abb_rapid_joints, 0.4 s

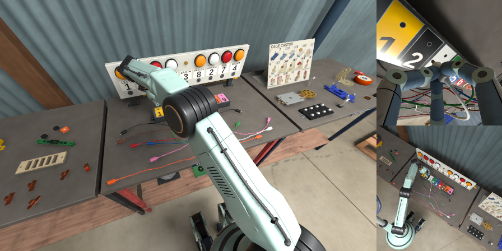R joints -22 45 46 -35 84 101, 628 116 100, 13 -49 -86, 25 -82 51, 5, tips 0 -7 143, 12 4 144, -11 2 144. Torso joints 160. Base. Head -18 50. Camera 54 186 567, 61 -20 -76, -31 -95 0
MoveAbsJ [-22.1,45.1,46.0,-35.0,83.9,100.8], vmax, fine, tool0;
g_MoveTo 5.0;
Set_thumb [0.0,-7.2,142.8];
Set_index [12.1,3.6,144.1];
Set_middle [-11.5,2.4,144.2];
Set_torso [160.5];
Set_base [0.0,0.0,0.0];
Set_head [-18.3,49.7];

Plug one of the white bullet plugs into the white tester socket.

MoveAbsJ [-20.5,46.4,46.5,-40.8,82.6,102.2], vmax, fine, tool0;
g_MoveTo 14.4;
Set_thumb [0.0,9.5,131.4];
Set_index [-15.8,-9.3,123.9];
Set_middle [16.3,-9.1,124.3];
Set_head [-18.2,49.6];
